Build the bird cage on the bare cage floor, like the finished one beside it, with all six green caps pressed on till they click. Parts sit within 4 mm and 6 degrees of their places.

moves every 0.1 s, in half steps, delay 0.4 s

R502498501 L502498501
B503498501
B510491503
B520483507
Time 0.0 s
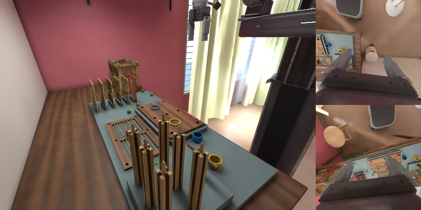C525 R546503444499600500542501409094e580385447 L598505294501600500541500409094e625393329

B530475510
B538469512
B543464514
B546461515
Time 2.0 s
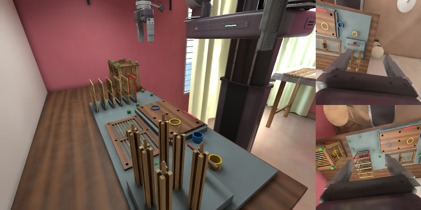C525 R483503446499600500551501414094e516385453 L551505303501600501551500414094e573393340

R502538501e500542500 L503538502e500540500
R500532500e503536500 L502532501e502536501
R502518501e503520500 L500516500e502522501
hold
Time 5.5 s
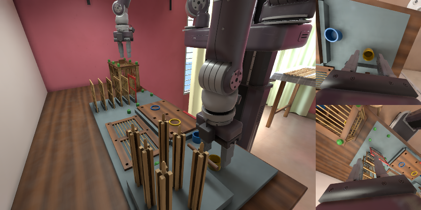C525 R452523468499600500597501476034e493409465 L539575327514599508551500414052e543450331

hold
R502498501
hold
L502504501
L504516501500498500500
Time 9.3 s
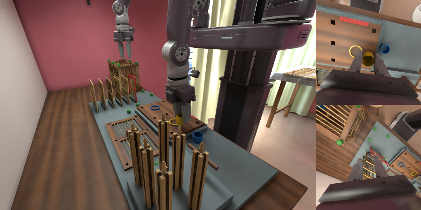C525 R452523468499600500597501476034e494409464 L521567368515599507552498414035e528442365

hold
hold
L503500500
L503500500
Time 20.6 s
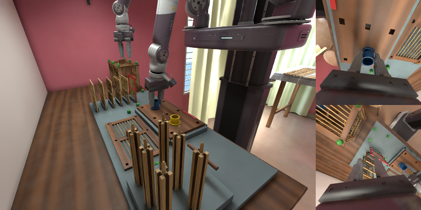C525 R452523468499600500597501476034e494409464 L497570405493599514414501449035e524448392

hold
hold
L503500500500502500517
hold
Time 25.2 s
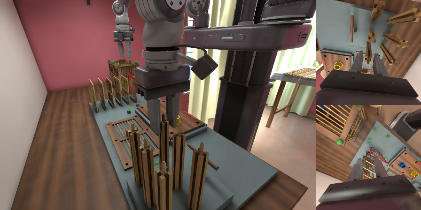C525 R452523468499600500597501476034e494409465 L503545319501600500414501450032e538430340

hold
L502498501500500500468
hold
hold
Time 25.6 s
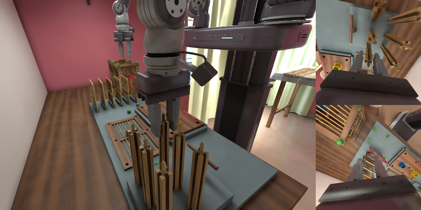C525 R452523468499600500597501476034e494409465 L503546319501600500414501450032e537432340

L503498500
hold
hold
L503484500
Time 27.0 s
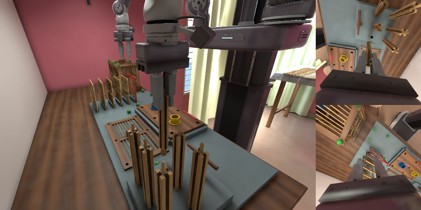C525 R452523468499600500597501476034e494409465 L504534328501600502414502450018e541421346

L503488609508500499500
L503490609508500499500
L505492609510500497500
L504494611510498497500
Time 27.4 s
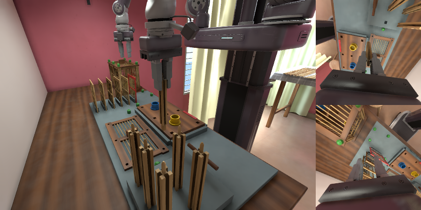C525 R452523468499600500597501476034e494409464 L504531352503600507414506450018e540416358

Re500502500 L503498609510498497500e488498554
L503500609511500499500
L503502609511500499500
L504506611510500497500
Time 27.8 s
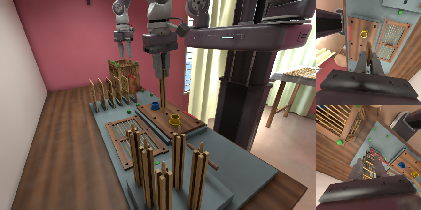C525 R452523468499600500597501476034e494409464 L504529372504599511414509450018e539413370

L504508608508500499500
L503510597508500499500
L502514578508498499500
L502520545
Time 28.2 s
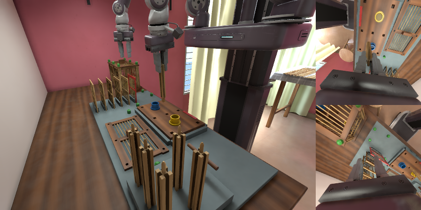C525 R452523468499600500597501476034e494409464 L504529399506598518414514450018e538413383

L502526517
L503520502
L503512500
hold
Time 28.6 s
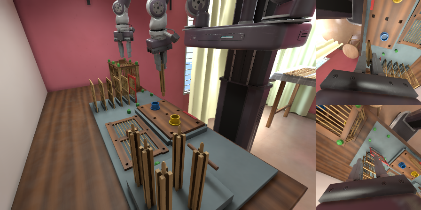C525 R452523468499600500597501476034e494409464 L504532418507597522415518450018e536417394

hold
hold
hold
hold
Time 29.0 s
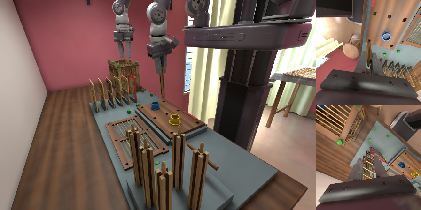C525 R452523468499600500597501476034e494409464 L505536419507597523415518450018e535420395

L504506498
L505514497
L504514498
L503510500
L503508500
L504506498
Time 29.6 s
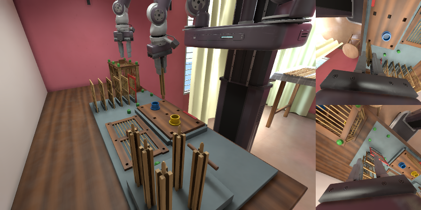C525 R452523468499600500597501476034e494409464 L505537419507597523415518450018e534421395

L502502494499502502500
L500500490
L499500489
L499500489
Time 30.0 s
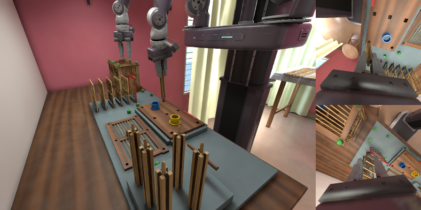C525 R452523468499600500597501476034e494409464 L505540419507597523415518450018e533423396

L502502491
L504502498
L506502512488500506500
L509500525479500507500
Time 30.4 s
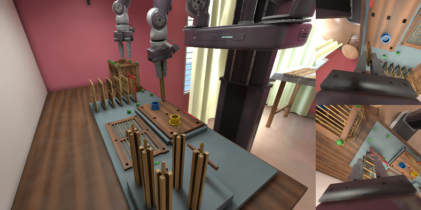C525 R452523468499600500597501476034e494409464 L505540418507597523415518451018e533423395

L509498533477500507500
L511500534477500507500
L509500530481498505500
L507502523486498504500
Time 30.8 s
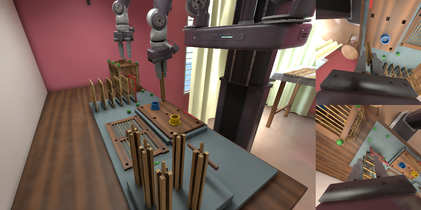C525 R452523468499600500597501476034e494409464 L505541417507597522415517451018e533423396

L506502512492500504500
hold
L503498500502500501500
hold
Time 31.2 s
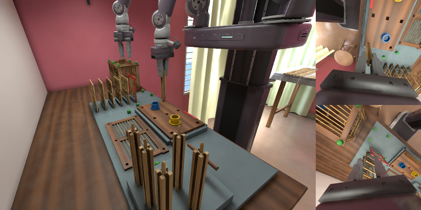C525 R452523468499600500597501476034e494409464 L506541425502600502414503449018e536423407

hold
L503506500
L503512500
L503516500
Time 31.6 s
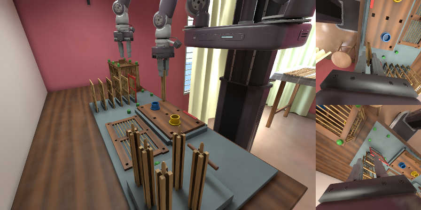C525 R452523468499600500597501476034e494409464 L507542426500600499414500449018e537424410

L503514500
L503508500
L503502500
hold
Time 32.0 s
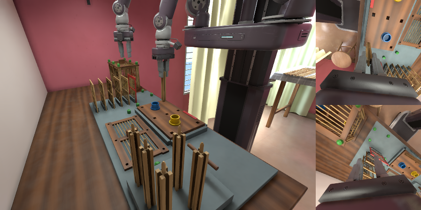C525 R452523468499600500597501476034e494409464 L507543426500600499414500449018e537425410

hold
L503502500500500500514
hold
hold
hold
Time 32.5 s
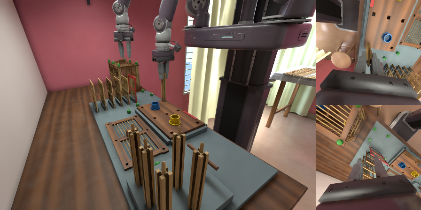C525 R452523468499600500597501476034e494409464 L507545426500600499414500449018e536426411

L504490498
L503476500
L503454500
L503434500
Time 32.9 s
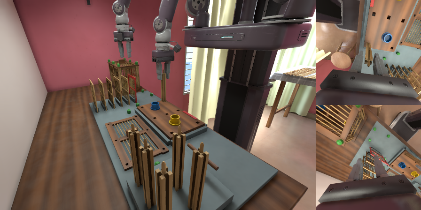C525 R452523468499600500597501476034e494409464 L507546426501600499414500449032e536427411

L500434490
L499454476
L496474451
L490488423
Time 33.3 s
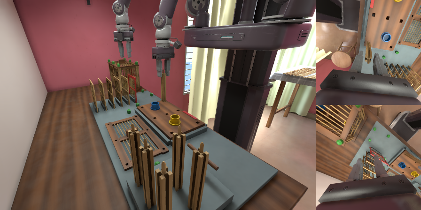C525 R452523468499600500597501476034e494409464 L507542426500600499414500449032e538423410

L487496403
L486500395500500500500
L486500395
L487498398
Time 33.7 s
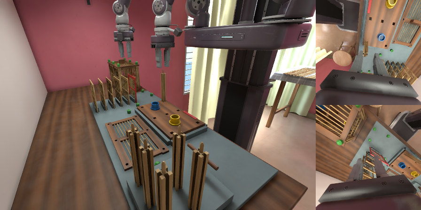C525 R452523468499600500597501476034e494409464 L506530421500600499414500449032e541415404

L488498396
L488500396
L486500395
R503498500500498500500 L486500395
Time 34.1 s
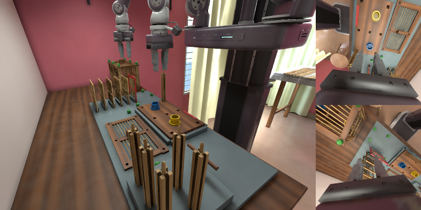C525 R452523468499600500597501476034e494409464 L502530399501600500414500449032e538413391

L486500395
L485500394
L485500396
L486498395
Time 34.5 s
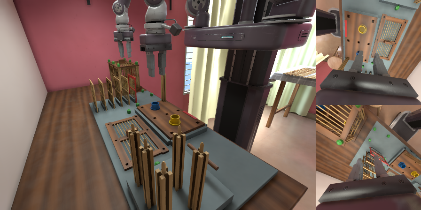C525 R452523468499600500597501476034e494409464 L499530377501600500414501449032e537414377

L486500395
L485500396
L484500395499500502500
L485500394
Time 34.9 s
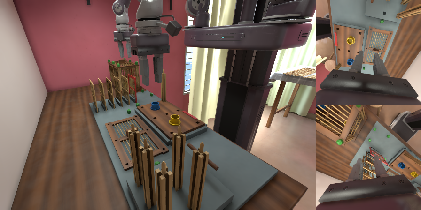C525 R452523468499600500597501476034e494409465 L496530357501600500414501449032e536417364

L487500398
L488502406
L490508426
R503498500 L494514457
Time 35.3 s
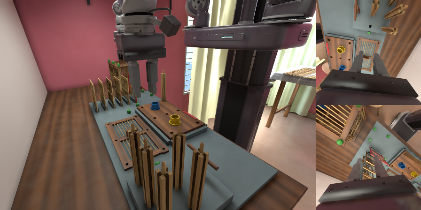C525 R452523468499600500597501476034e494409465 L492530335501600500414501449032e536422351

L498516480
L501512496
L502506501
hold
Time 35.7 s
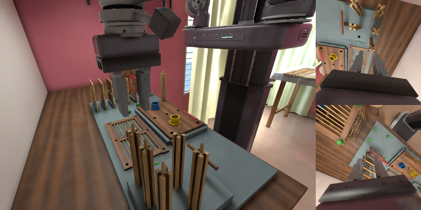C525 R452523468499600500597501476034e494409465 L489531312501600501414501449032e536431340

hold
hold
hold
L503500500
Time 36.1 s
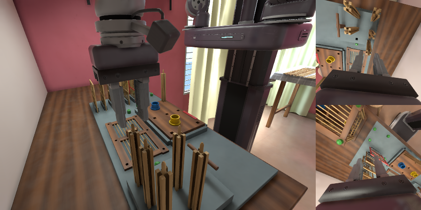C525 R452523468499600500597501476034e494409465 L488534310501600500414501449032e535434339

hold
L503498500
hold
L503504500
L500516500
L500530500
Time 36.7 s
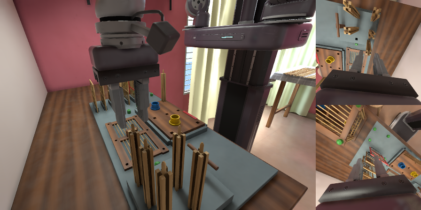C525 R452523468499600500597501476034e494409465 L488534310501600500414500449032e535434339

L502544501
L503544500
L503532500
L504518501
L504510501
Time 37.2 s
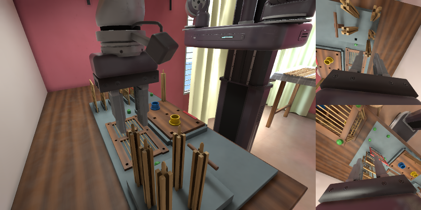C525 R452523468499600500597501476034e494409465 L488538310501600500414501449032e534437338

L503504500
hold
hold
L502498501500500500468
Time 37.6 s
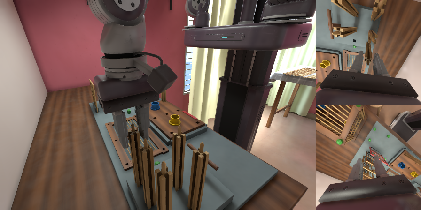C525 R452523468499600500597501476034e494409465 L488545310501600500414501449032e533442337

hold
hold
hold
hold
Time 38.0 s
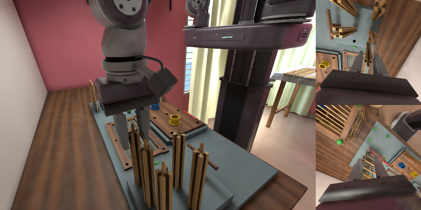C525 R452523468499600500597501476034e494409465 L488546310501600500414501449032e533443337

hold
L503484500
L503470500
L503454500
L503446505
L500458526503500500500
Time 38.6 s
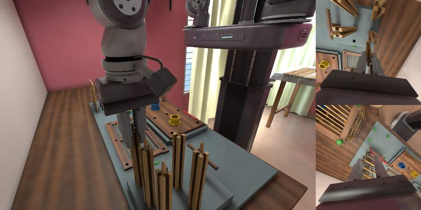C525 R452523468499600500597501476034e494409465 L488546310501600500414500449017e533443337

L496476550506500499500
L493486576507500498500
L491490595507500498500
L491492605508500499500
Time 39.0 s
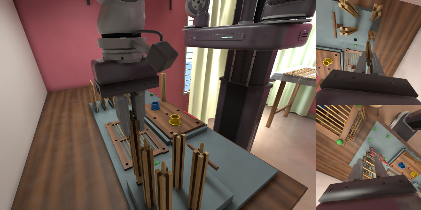C525 R452523468499600500597501476034e494409465 L488538310500600500414500449017e534436339

L491494608508500499500
L491494605510500497500
L492496603510500497500
L490496602510500500500
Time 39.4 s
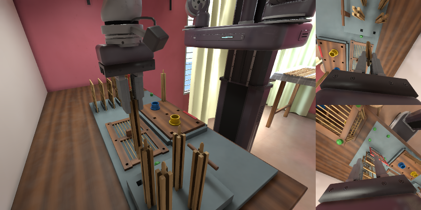C525 R452523468499600500597501476034e494409465 L486534325502600503414503449017e533431346

L491494605510500500500
L491494605510500497500
L489494604510500497500
L489494604508500499500
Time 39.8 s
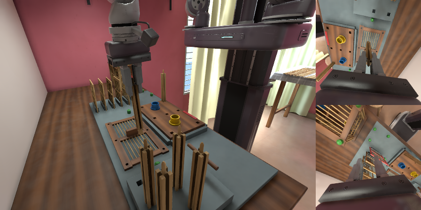C525 R452523468499600500597501476034e494409465 L484533348503600509414507449017e530427357

L490494602508500499500
L490494602510500500500
L492494601510500500500
L493498586508500499500
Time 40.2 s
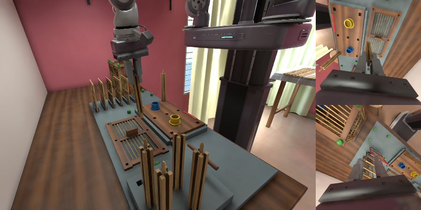C525 R452523468499600500597501476034e494409464 L482532368504599514414511449017e528426369

L495504567507500498500
L497514536
L498522512
L502520501
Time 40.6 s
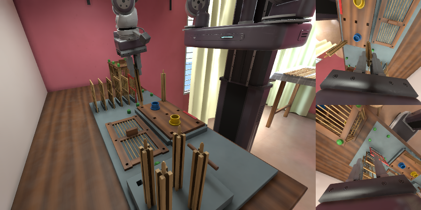C525 R452523468499600500597501476034e494409464 L479531393505598520415515450017e527427380

L503510500
L503502500
hold
hold
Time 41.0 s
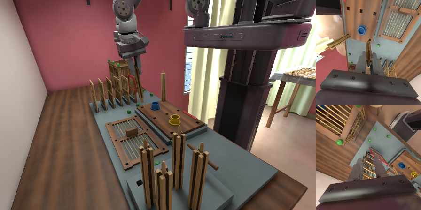C525 R452523468499600500597501476034e494409464 L478535403507597523415517451017e525431384

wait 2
L504506498
L506514499500500503500
L506514499
L504510498
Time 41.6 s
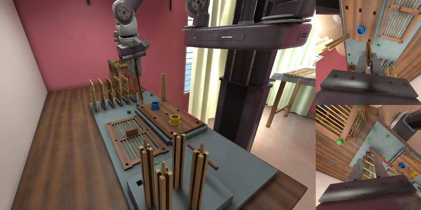C525 R452523468499600500597501476034e494409464 L478536403506597523415517451017e525432384

L503508500
L501506498
L502502494
L500498490
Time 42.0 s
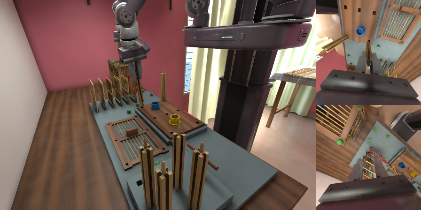C525 R452523468499600500597501476034e494409464 L478539403505597523415516451017e524433384

L502498488
L502500488
L501502493
L503504500496500502500
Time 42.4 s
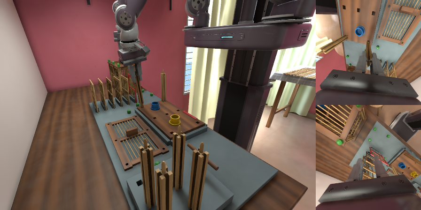C525 R452523468499600500597501476034e494409464 L478540402505597523415516451017e524435384

L506502512486500504500
L509500525478500505500
L509498533475500506500
L509500533477500507500
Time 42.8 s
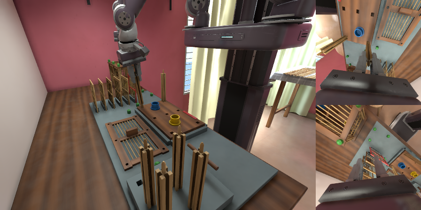C525 R452523468499600500597501476034e494409464 L478540401506597524415517451018e523435382

L509500530479500507500
L509502525485500506500
hold
hold
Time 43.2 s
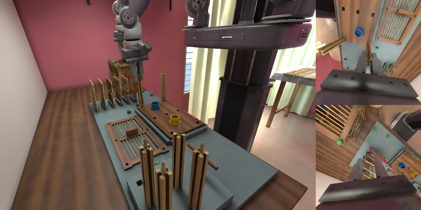C525 R452523468499600500597501476034e494409464 L479541406502600509414507449018e525433390

L503498500
hold
hold
hold
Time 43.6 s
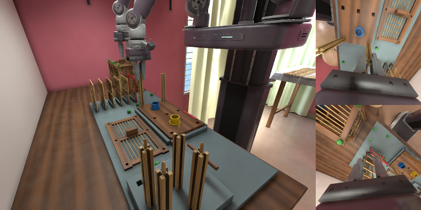C525 R452523468499600500597501476034e494409464 L480541410499600499414499449018e527433397

L502498501
hold
L502498501
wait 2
L502504501
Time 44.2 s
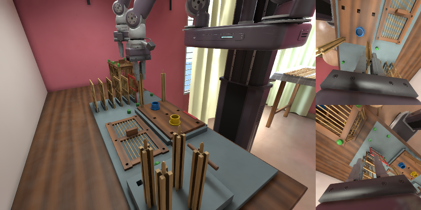C525 R452523468499600500597501476034e494409464 L480541410499600500414499449017e527433397

L502512501
L503516500
L503516500
L503510500
hold
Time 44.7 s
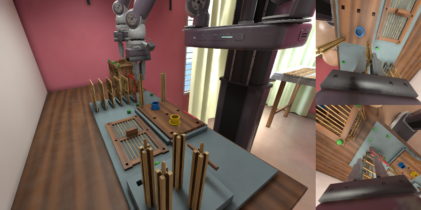C525 R452523468499600500597501476034e494409464 L480542411500600500414499449017e526434397

hold
L503500500499500502515
hold
hold
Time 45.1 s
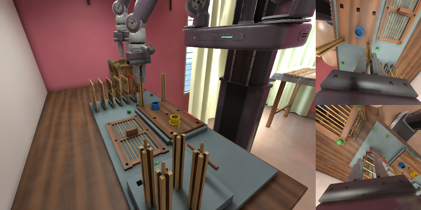C525 R452523468499600500597501476034e494409464 L480545411500600500414500449017e526436398

hold
L503490500
L503476500
L503456500
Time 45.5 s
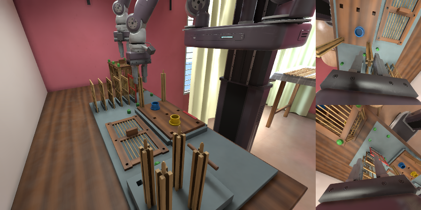C525 R452523468499600500597501476034e494409464 L480545411499600499414499449032e526436398

L504438498
L507442491
L514466476500500497500
L523492455
